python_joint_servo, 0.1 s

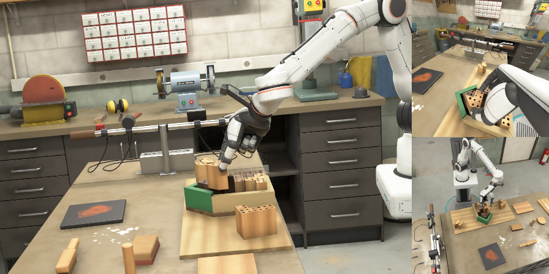R joints -37 18 102 -73 80 129, 640 200 158, 48 6 -88, 14 -99 1, 32, tips 21 30 176, 21 104 178, 9 64 89, -15 61 79, -31 59 72. Torso joints 509. Base. Camera 432 1725 584, 16 -96 -22, -99 -14 -9
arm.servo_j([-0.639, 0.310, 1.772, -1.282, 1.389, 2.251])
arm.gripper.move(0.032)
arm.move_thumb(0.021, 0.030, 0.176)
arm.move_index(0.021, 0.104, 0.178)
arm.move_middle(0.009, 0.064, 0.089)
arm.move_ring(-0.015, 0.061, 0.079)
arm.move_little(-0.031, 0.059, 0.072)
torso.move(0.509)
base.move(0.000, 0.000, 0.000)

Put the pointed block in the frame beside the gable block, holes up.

arm.servo_j([-0.636, 0.317, 1.792, -1.283, 1.359, 2.276])
arm.gripper.move(0.017)
arm.move_thumb(0.024, 0.062, 0.168)
arm.move_index(0.025, 0.072, 0.169)
arm.move_middle(0.009, 0.063, 0.090)
arm.move_ring(-0.015, 0.062, 0.079)
arm.move_little(-0.030, 0.059, 0.073)
